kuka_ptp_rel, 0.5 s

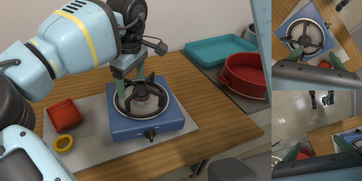R joints 151 38 -80 123 -55 100 -90, 340 -134 1070, 0 0 -100, 0 100 0, 110. L joints 146 39 -98 94 -71 96 -83, 531 203 1009, -1 0 -100, -67 74 0, 87. Torso joints 336. Base. Camera 147 273 1351, 71 -15 -69, -24 -97 -3

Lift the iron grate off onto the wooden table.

L: PTP_REL {A1 -0.39, A2 0.10, A3 -0.78, A4 0.45, A5 -0.63, A6 -1.16, A7 0.61}
